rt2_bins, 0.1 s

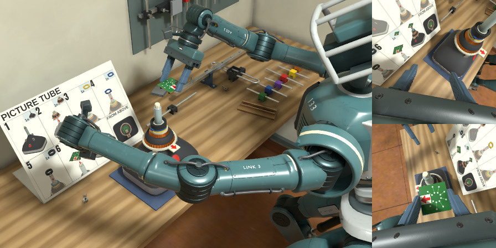R 527 97 1064, 18 52 -83, 95 -31 2, 57. L 608 346 973, 15 -59 -79, -97 -24 0, 70. Base. Camera -1 1006 1759, 36 -69 -63, -89 -46 -1

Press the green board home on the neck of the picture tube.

0 127 131 129 128 127 130 147 128 128 128 128 128 128 93 128 128 128
